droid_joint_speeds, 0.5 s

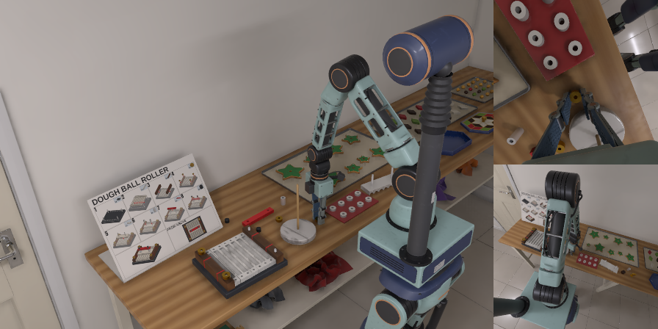R joints -8 37 -7 127 15 16 -88, 403 11 23, 1 0 -100, -97 24 -1, 24. Torso joints 448. Base. Camera -659 1147 1210, 68 -52 -52, -64 -77 -6

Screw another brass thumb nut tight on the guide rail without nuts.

[-0.18, -0.34, -0.08, -0.13, -0.22, 0.46, 0.02, 0.91, 0.000, 0.000, 0.000, 0.000]
